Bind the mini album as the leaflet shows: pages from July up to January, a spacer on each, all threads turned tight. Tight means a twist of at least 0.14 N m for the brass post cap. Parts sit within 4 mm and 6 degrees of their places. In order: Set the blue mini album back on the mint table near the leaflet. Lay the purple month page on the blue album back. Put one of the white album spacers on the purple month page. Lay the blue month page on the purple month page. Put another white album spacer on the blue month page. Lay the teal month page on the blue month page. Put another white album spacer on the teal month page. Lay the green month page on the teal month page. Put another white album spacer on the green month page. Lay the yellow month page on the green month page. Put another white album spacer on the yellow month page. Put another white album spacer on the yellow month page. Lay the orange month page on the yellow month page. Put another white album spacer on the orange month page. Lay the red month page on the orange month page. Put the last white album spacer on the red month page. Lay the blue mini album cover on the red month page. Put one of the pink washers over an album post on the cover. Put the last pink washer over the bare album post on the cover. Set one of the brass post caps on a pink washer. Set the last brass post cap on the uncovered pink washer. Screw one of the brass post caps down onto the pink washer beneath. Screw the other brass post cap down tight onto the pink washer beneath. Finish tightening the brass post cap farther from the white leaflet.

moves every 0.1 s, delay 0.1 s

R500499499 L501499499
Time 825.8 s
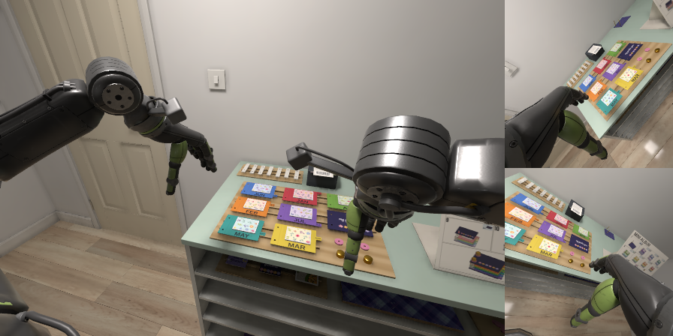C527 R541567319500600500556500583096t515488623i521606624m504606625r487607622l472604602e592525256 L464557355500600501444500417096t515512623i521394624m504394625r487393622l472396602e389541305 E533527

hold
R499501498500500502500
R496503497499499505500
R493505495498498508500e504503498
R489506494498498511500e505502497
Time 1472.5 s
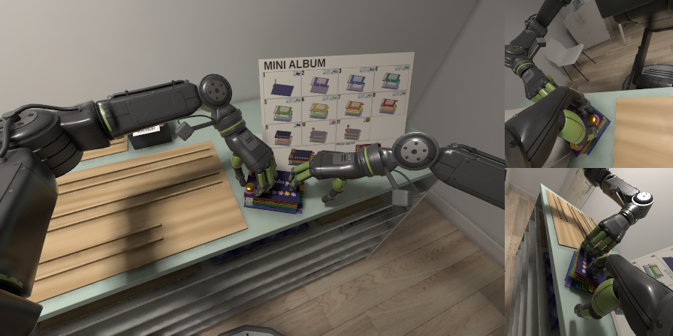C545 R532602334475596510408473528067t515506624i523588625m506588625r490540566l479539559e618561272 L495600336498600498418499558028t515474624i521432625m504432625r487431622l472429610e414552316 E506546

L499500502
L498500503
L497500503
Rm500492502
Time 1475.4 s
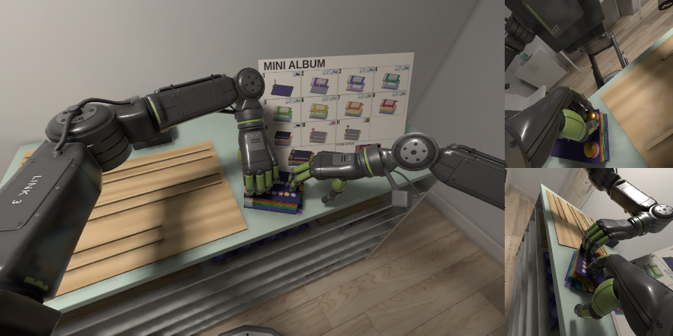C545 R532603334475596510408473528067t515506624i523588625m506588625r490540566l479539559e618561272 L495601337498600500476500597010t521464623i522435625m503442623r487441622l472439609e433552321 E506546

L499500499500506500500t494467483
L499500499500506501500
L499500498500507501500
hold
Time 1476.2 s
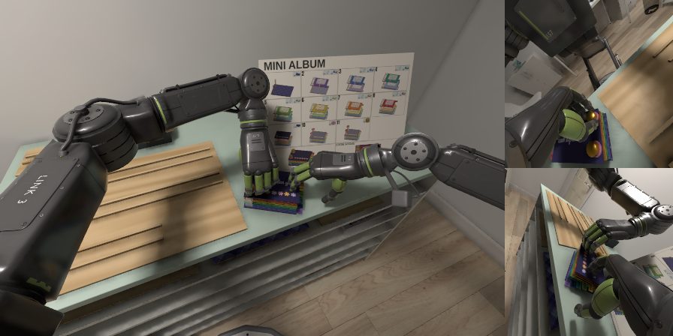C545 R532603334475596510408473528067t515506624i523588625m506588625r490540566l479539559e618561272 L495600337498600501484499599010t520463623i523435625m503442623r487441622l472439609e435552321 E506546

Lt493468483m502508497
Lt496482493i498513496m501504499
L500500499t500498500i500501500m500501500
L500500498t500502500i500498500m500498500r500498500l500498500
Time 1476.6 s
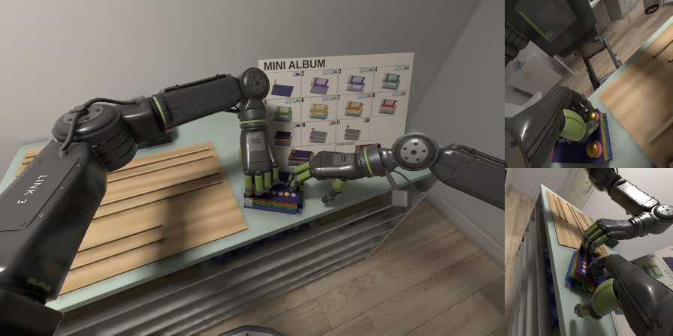C545 R532603334475596510408473528067t515506624i523588625m506588625r490540566l479539559e618561272 L495600337498600501484499599011t519464623i522434625m503441624r487441622l472439609e435552321 E506546

L500500498t500503500i501496500m500496500r500495500l500495500
L500500498t498510499i500491499m500489500r500490500l500490500
Lt496512500i499493500m500488501r500490500l500490500
Lt495512500i499498500m501491501r500491500l500491500
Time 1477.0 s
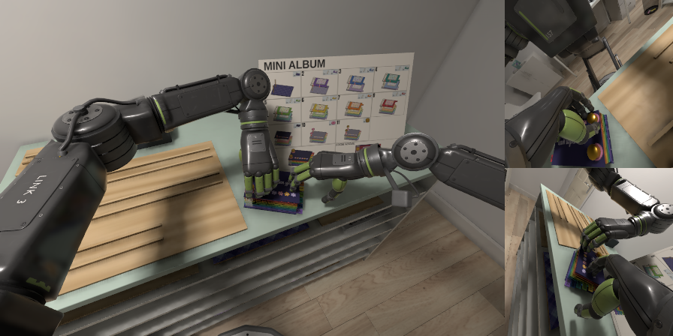C545 R532603334475596510408473528067t515506624i523588625m506588625r490540566l479539559e618561272 L495600336497600501485499599025t519472623i523428625m503435624r487434622l472432609e435552321 E506546

Lt496506501i499501500
Lt498501501i499502500
hold
Lt500498500
Rm500491502
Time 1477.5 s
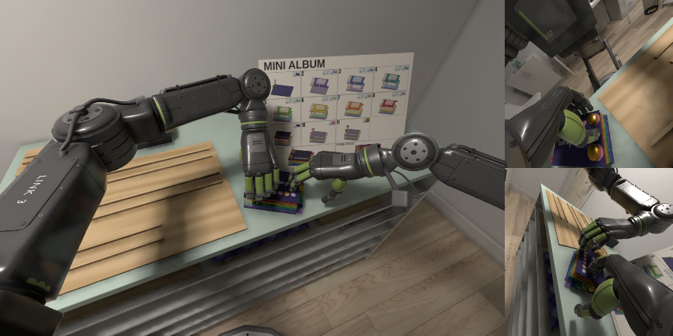C545 R532603334475596510408473528067t515506624i523588625m506588625r490540566l479539559e618561272 L495600336497600501485499599035t515479624i521428625m504428625r487427622l472426609e435552321 E506546

hold
R501516498 L499497501t500508500i500492500m500491500r500492500l501492500
R501511497 L499489501
R501504497m499490502 L498482501500498500500i500493500
R501495497 L496478499500496500500
R502487494 L493477497500492500500
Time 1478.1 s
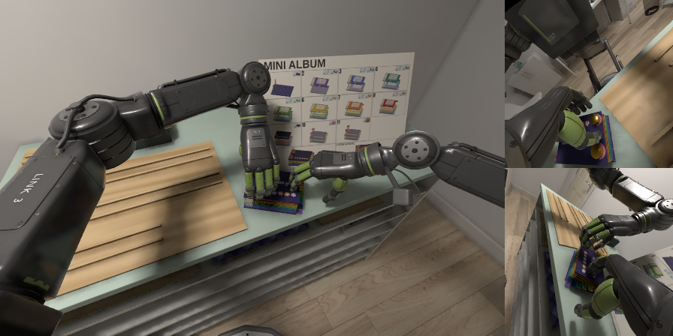C545 R532602333476597509407475528068t515506624i523588625m506589627r490540566l479539559e618560272 L495596336497600500483499599050t515486624i521421625m504420625r487420622l473418609e434550321 E506546

R507479488m500492499 L488480495500487500500e477488496
R512475480m501503498 L482484493500483500500
R517478473m501508498 L479488491500482500500
R519483471e514488471 L478491491500482500500
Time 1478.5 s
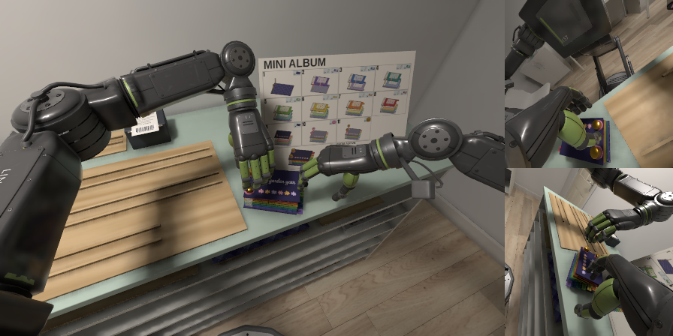C545 R535594328479598507407478528063t515506624i523588625m506579627r490540566l479539559e621556268 L490587334497600500466499594052t515486624i521420625m504419625r487420622l473418609e425545318 E506546

R519486472m500505499 L478493492499482500500
R518487474m500502500 L474492492499485500500
R515489478 L466489489500490500500
R511491482 L461487487500495500500
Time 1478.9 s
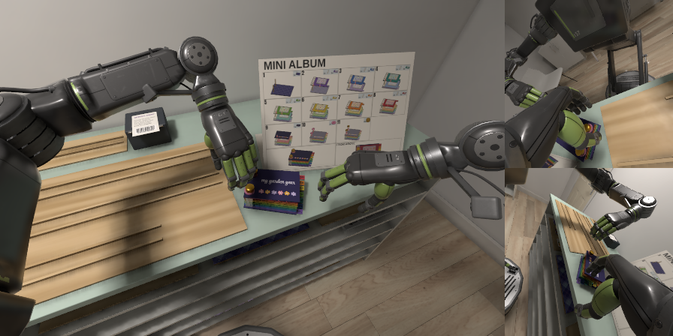C545 R544588316480598507407479529067t515506624i523588625m506587625r490540566l479539559e627553254 L480584331498600499443499582052t515486624i521420625m504419625r487420622l473418609e409545313 E506546

R508493485 L462488487500498500500
R506494490 L466489488e474495482
R503497495 L473491491
L482494494
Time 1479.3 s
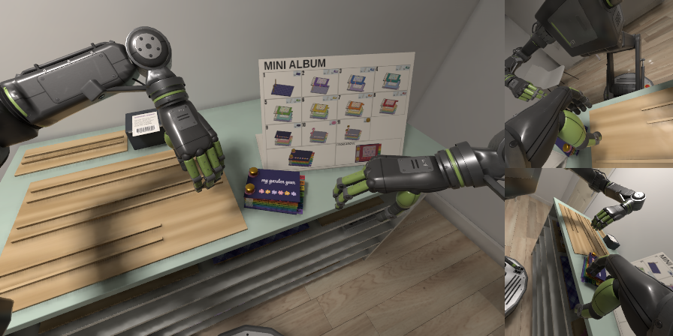C545 R548585310480598507407479528067t515506624i523588625m506587625r490540566l479539559e629552246 L465579326498600499439499579052t515486624i521420625m504419625r487420622l473418609e395544305 E506546

hold
hold
L500499499
R500499499
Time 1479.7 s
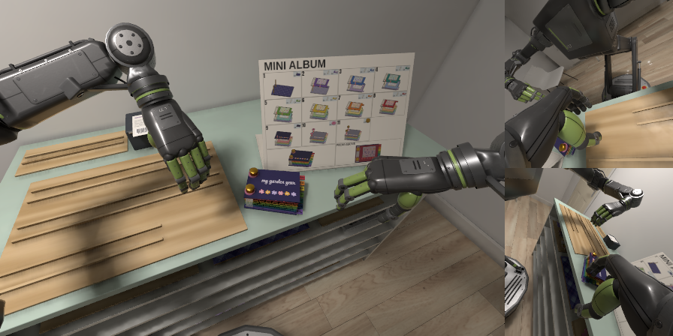C545 R548585310480598507407479528067t515506624i523588625m506587625r490540566l479539559e629552246 L460578324498600499439500579052t515486624i521420625m504419625r487420622l473418609e392544302 E506546

hold
hold
R499499499 L499499497
hold
hold
